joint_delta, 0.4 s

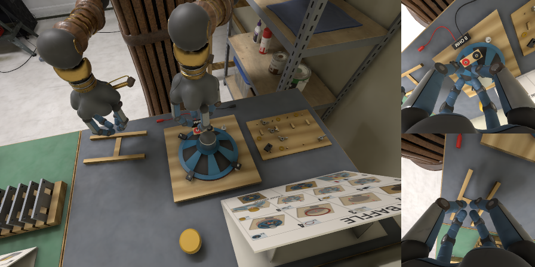R joints 9 -19 4 121 1 -101 28, 382 -313 103, 0 0 -100, 76 -64 0, 17, tips 0 -18 179, 18 0 179, 0 18 178, -18 0 179. L joints -19 9 -18 99 3 -107 -52, 504 -56 145, 0 0 -100, -1 100 0, 29, tips 0 24 179, 24 0 179, 0 -24 179, -24 0 179. Torso joints 623. Base. Camera 860 -173 621, -53 18 -83, 39 92 -4

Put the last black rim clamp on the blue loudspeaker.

Rt500500500i500500500m500500500r500500500 L503499543508491488766501t500500500i501500500m500500500r500500500 B500500500
